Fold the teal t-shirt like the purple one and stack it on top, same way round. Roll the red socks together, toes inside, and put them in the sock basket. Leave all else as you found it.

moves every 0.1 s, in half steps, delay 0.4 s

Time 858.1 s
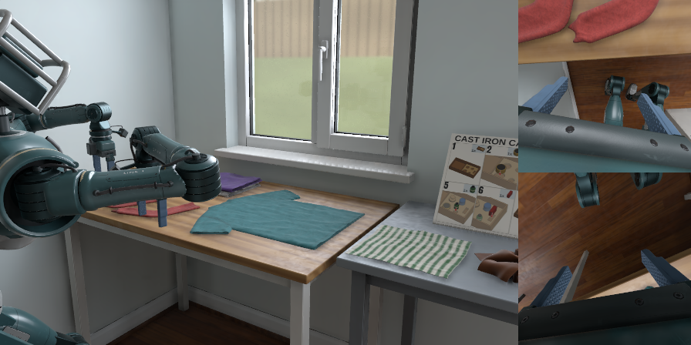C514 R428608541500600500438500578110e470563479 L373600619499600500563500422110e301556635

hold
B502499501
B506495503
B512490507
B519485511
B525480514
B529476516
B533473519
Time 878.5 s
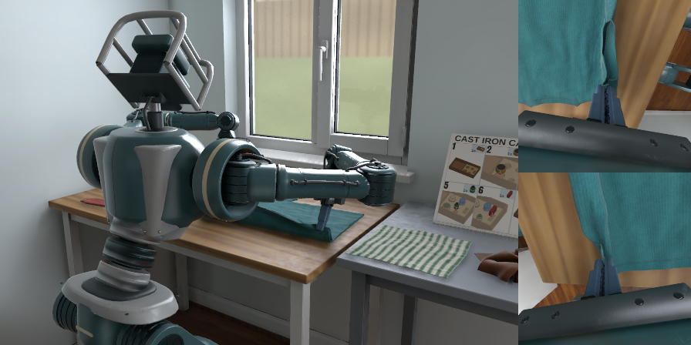C514 R544625568474595485550527582003e565573502 L470608620491598481442479421003e401557639

R508506510488520503500 L524520531495494504500
R506506510490520502500 L523522530495494504500
R506508510490518502500 L520526528497494503500
R506510508488518503500 L520526527497494503500
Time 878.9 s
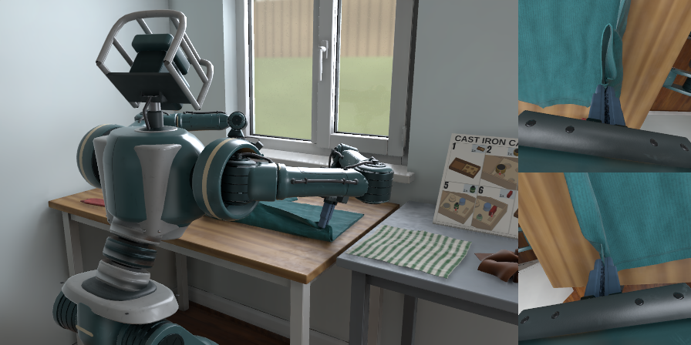C514 R546625572467593482562536570003e565574507 L477610630488596475448473419003e410559638

R505510507488518503500 L518528523495494504500
R505510507490516502500 L515530522498494505500
R503510507490514502500 L514530518498494505500
R502510506490514502500 L513528516497494503500
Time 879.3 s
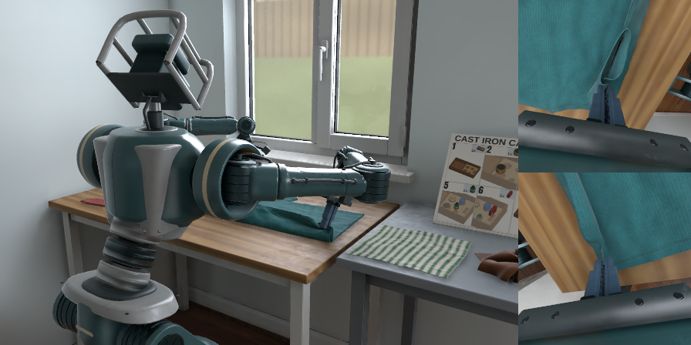C514 R547627574463590479571542557003e564575511 L481615636486595471453468418003e417563637

R502510506490514502500 L510528513497494503500
R502510504490514502500 L507530512497494503500
R502510504490514502500 L506528510497496503500
R502508504492512501500 L506526508497496503500
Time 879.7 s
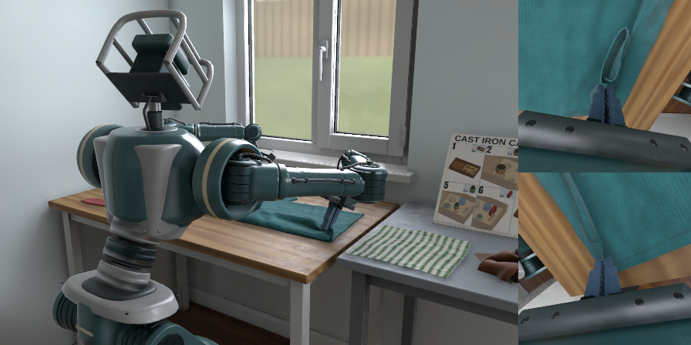C514 R548629575459588477575547546003e563576514 L485621640484594468457465417003e422566636

R501508502492510501500 L506524504499496503500e521508494
R501508502492510501500 L503522503499496503500e515504494
L503512501
L501506502
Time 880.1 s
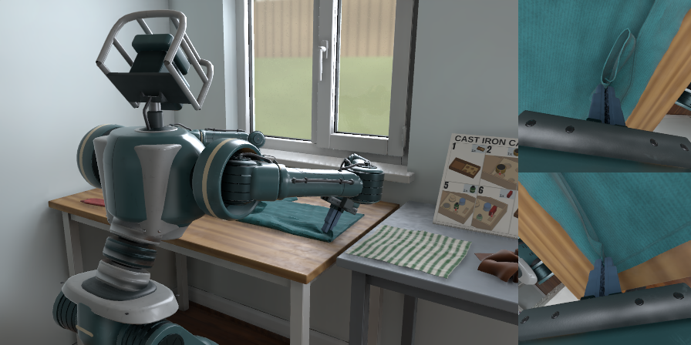C514 R549631576455586475579552533003e562577516 L486627643483592465461461416003e427570634

hold
hold
hold
hold
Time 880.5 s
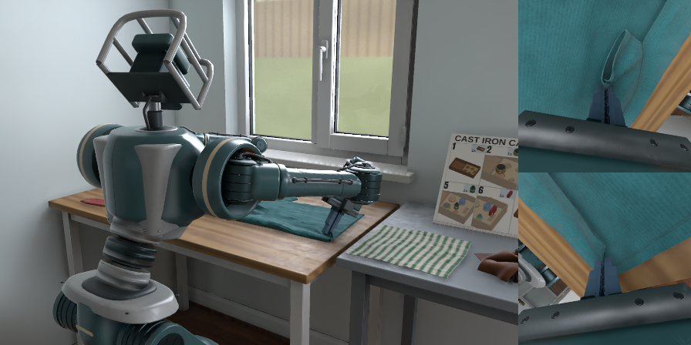C514 R549632577452584473580554526003e562578518 L487632644482591463464459416003e430572632

hold
R504500505 L502500504
R506500510500500500510 L504500505500500500505
R506500508500500500505 L503500503
R504500505500500500507 L501500502500500500505
R501498502 L501498502
R501498502500500500507 L503498503500500500506
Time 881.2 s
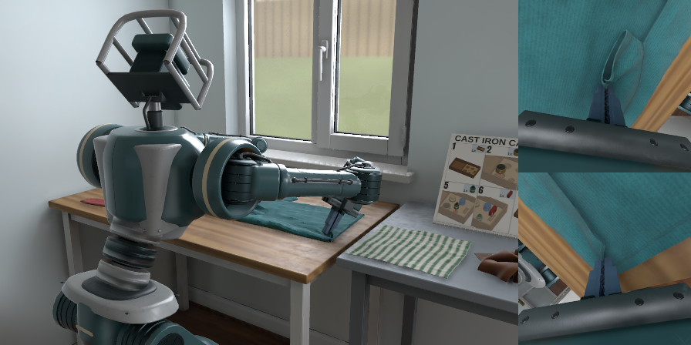C514 R549632577453584473580554526003e562578518 L487632644483591464464460416003e430572632

R501496502 L503498503
R503496503 L502498504500500500503
R507492506 L506494508
R513488510498500501505 L511488515
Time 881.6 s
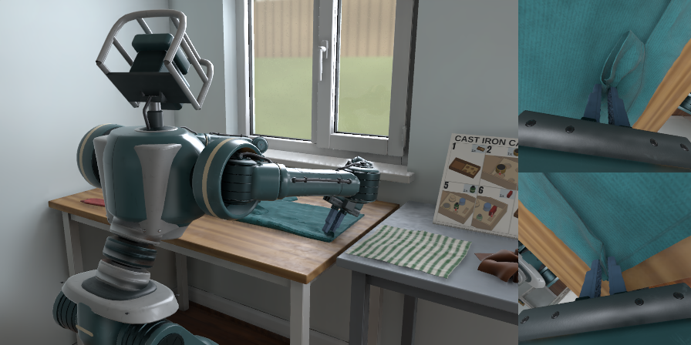C514 R550632579453584473580554526012e561578520 L488632645483591463464460416012e431572632

R517484515 L515482520
R520480518 L516480524500500500504
R520478518 L516478524
R518480518501500497506 L514480518502500499504
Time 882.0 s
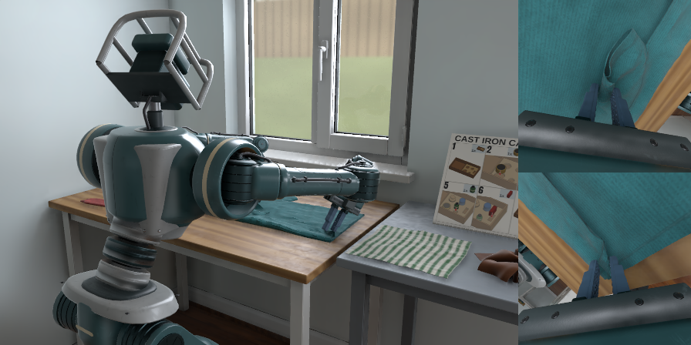C514 R551631579453584473580554526018e561577521 L489631646483591463464459416021e433572630

R518482518505504487500 L511482517509500496500
R516484517508510477504 L509482518517498493504
R514484518511512474500 L509482518519496492500
R516484517511510474503e509474479 L511484515520496492503
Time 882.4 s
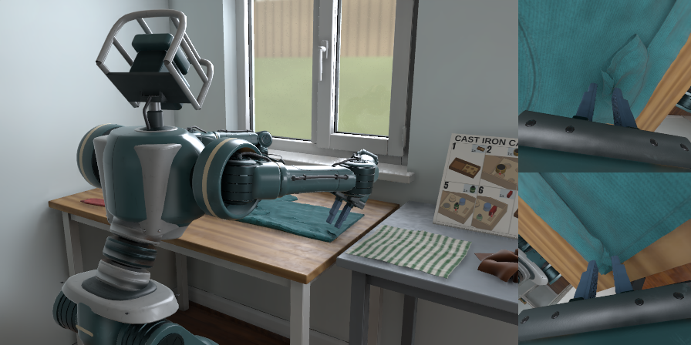C514 R555627583452583473580554525023e559575526 L492626651483591463464459416025e444571623

R515486515511510474500e508472482 L510486513520496492500
R511484517511510474504 L505486511518498491504
R511482517511510474500 L504484509518498491500
R511484515509510475500 L503486507518496491500
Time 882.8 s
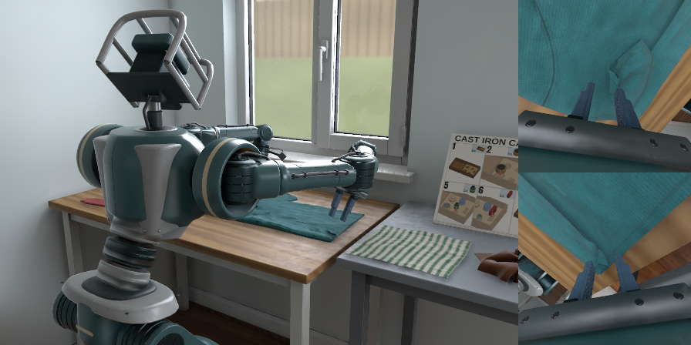C514 R559623587463591480588541523033e560572525 L494622654487595472464469412033e441567625

R504490509507506484500 L502492504511498495500
L501498502504500498500
hold
hold
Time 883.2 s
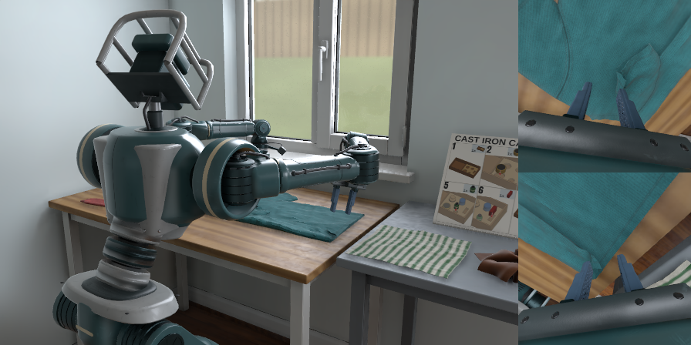C514 R562620591481598490596520518040e561566522 L496619657494599487464486408040e432563631

hold
hold
B501500500
B503501500
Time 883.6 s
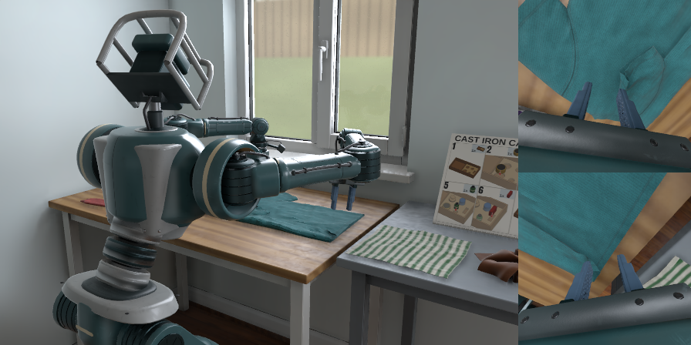C514 R562618592488599493598513516040e561565521 L496618658497600492464491407040e430562632

B504501500
B504500500
B505500500
B506501500
B507501500
B508501500
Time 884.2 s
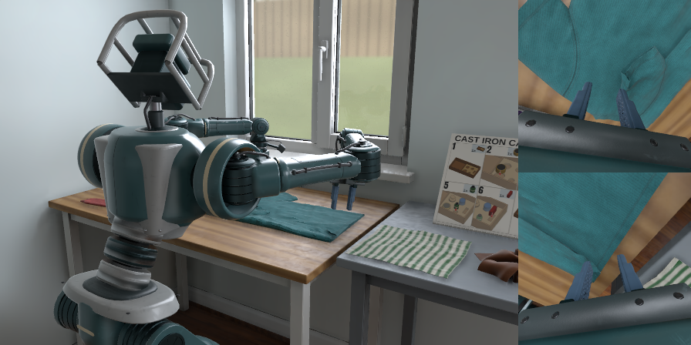C514 R563618593488599493598513516040e562565522 L497618659497600492464491407040e430562633

B509501500
B509501500
B509501500
B510501501
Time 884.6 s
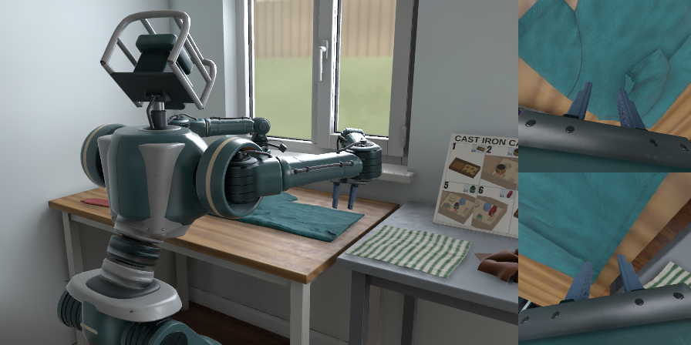C514 R564618595488599493598513516040e563565524 L498618661497600492464491407040e431562635

B510501501
B510501500
B511501500
B511502500
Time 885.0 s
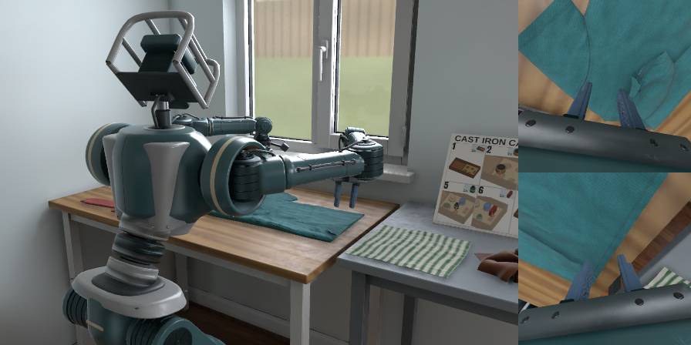C514 R566618598488599493598513516040e565565527 L500618664497600492464491407040e433562639

B510502500
B510501500
B509501500
B509501500
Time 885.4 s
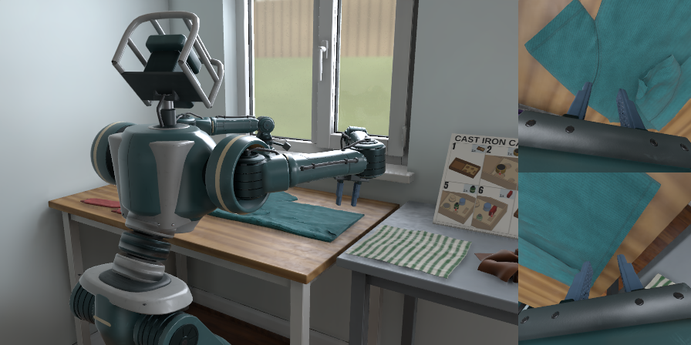C514 R568618603488599493598513517040e568565532 L502618668497600492465491407040e436562643

B509501500
B508501500
L500500500 B507501500
B506501500
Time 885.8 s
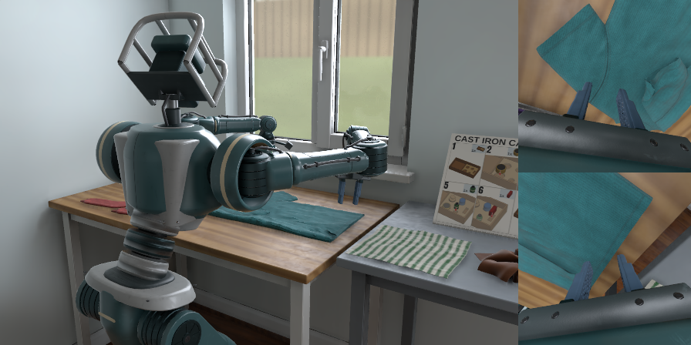C514 R570618607488599493598513517040e570565537 L504618673496600492465491407040e438562647

B506500500
B505500500
B504500500
B503501500
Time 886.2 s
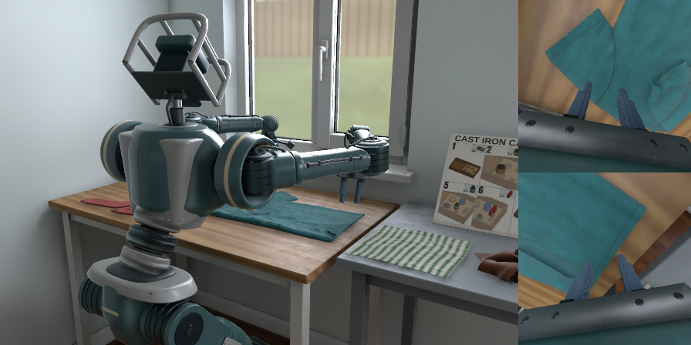C514 R572618610488599493598513517040e571565539 L506618675497600492465491407040e439562650

hold
hold
hold
hold
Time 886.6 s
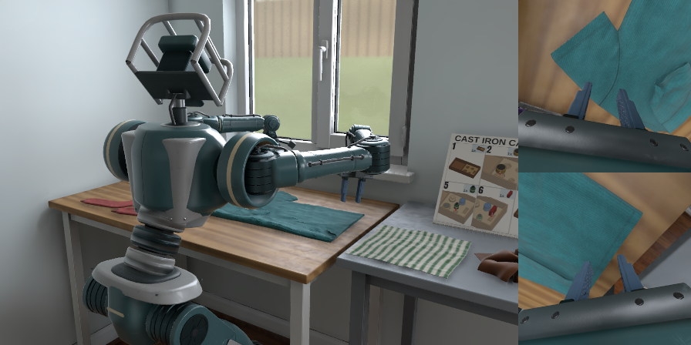C514 R573618612488599493598513517040e573565541 L507618677497600492465491407040e441562652

hold
hold
hold
hold
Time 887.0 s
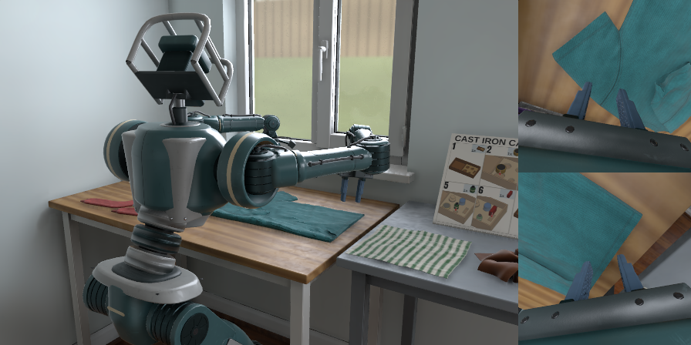C514 R573618612488599493598513517040e573565541 L507618678497600492465491407040e441562652

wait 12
R503504503 L504504505501492497500
R506506508501500497500 L510506509501486493500
R507508512 L512508513501482493500
R507510512503500497497 L514510514503480492497
R510512513503500497500 L516510513503478490500
R511512515502500495500 L515510515502474488500
R511512515502500495500 L517512519504472488500
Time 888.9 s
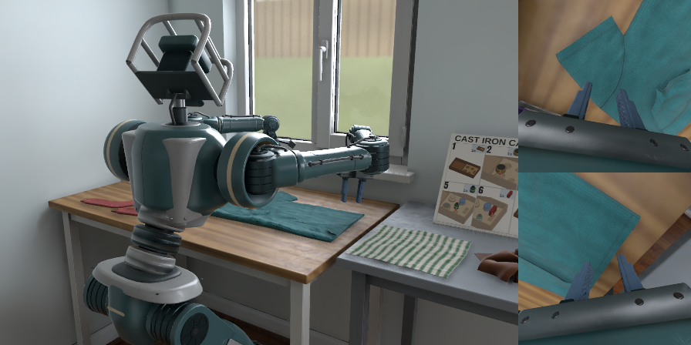C514 R574619614489599494598512517040e572565543 L509619679501600493473493404040e440563652

R511512515503500497500 L518514518504474488500
R513512516503500497500 L518512517504474488500
R513514516502500495496 L518512518504472488496
R511514517502500495500 L518512518504472488500
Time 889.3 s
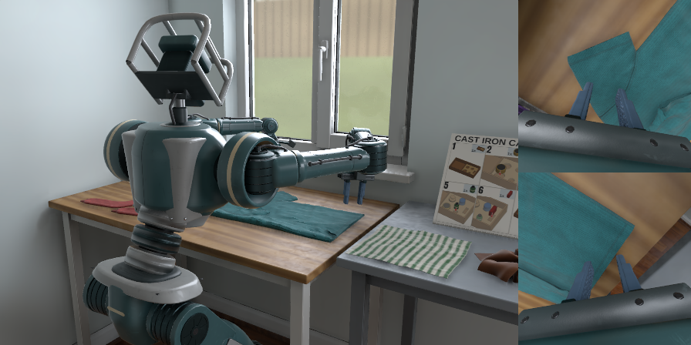C514 R576622617492600495598508517037e571566545 L512622683510599496491497400037e439565653

R511512515503500497495 L518512518504472490497
R511512515503500497500e498504505 L516510517503474490500e500500500
R511512515502500495500 L516510517502476488500
R510510513 L515510515504476490500
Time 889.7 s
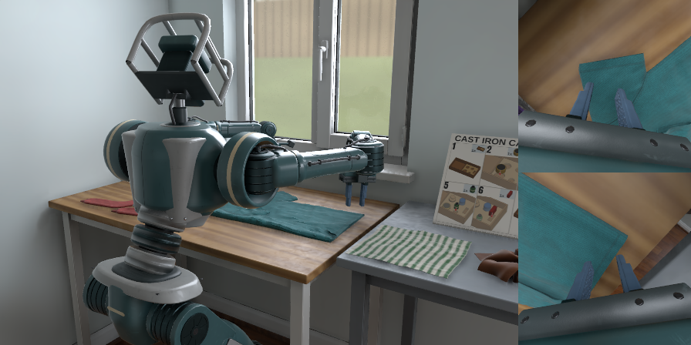C514 R579625620495600497598506517033e570567547 L516624686518598501510499400033e438566653

R509510511501500497500 L512512514503478492500
R509508511503500497500 L512508513503482492497
R506508510503500497500 L509506511501484493500
L505504507500490496500
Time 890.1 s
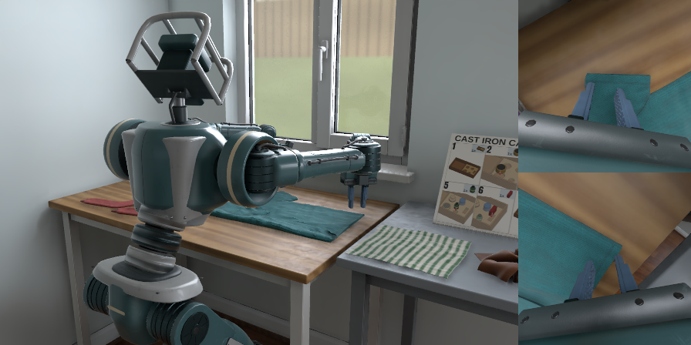C514 R581628624498600499599502517032e569568551 L520627691526596509531500405032e438568654

hold
hold
hold
R500506500 L499504503
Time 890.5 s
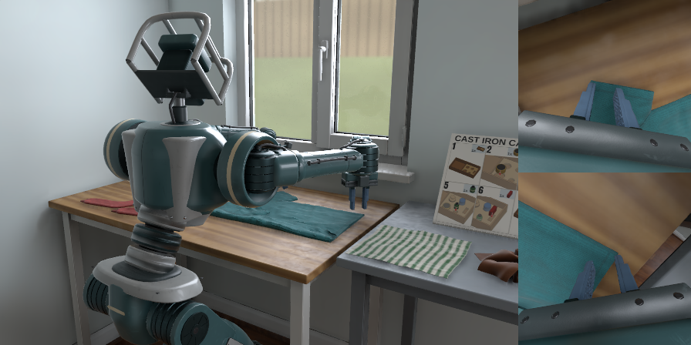C514 R583629626500600500599500517032e568569552 L522629693529595513542500409029e438569653

R500512500 L499510503
R501516502 L499516503
R501518502 L498518505
R500518500 L498516505
R500514500499502498500 L499514503
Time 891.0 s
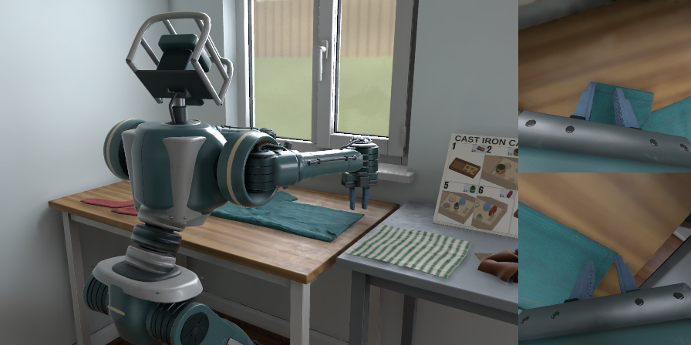C514 R583630625500600500599500517032e568570552 L522629693529595514542500409029e439569653

R500508500
R500502500500500500500 L500502500
R500500500500500500497
R500500500500500500508
